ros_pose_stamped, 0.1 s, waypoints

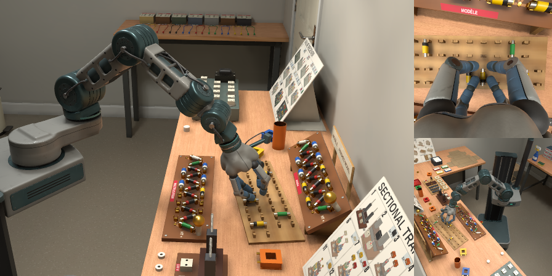R 421 -522 56, 33 -31 -89, -94 -7 -32, 31, tips 0 -25 157, 24 0 157, 0 25 158, -25 0 158. Base. Camera -587 -1161 794, 70 57 -44, 64 -77 1
pose: {position: {x: 0.4208, y: -0.5224, z: 0.0563}, orientation: {x: -0.693, y: 0.682, z: -0.232, w: 0.004}}
gripper: {position: 0.0305}
thumb: {thumb_x: 0.0000, thumb_y: -0.0248, thumb_z: 0.1574}
index: {index_x: 0.0243, index_y: 0.0000, index_z: 0.1573}
middle: {middle_x: 0.0000, middle_y: 0.0247, middle_z: 0.1577}
ring: {ring_x: -0.0248, ring_y: 0.0000, ring_z: 0.1578}
base: {forward: 0.0000, left: 0.0000, turn_left: 0.000}

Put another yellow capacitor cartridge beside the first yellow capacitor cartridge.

pose: {position: {x: 0.4207, y: -0.5226, z: 0.0337}, orientation: {x: -0.694, y: 0.681, z: -0.232, w: 0.004}}
gripper: {position: 0.0307}
thumb: {thumb_x: 0.0000, thumb_y: -0.0245, thumb_z: 0.1576}
index: {index_x: 0.0242, index_y: 0.0000, index_z: 0.1575}
middle: {middle_x: 0.0000, middle_y: 0.0241, middle_z: 0.1576}
ring: {ring_x: -0.0247, ring_y: 0.0000, ring_z: 0.1579}
base: {forward: 0.0003, left: 0.0000, turn_left: 0.000}
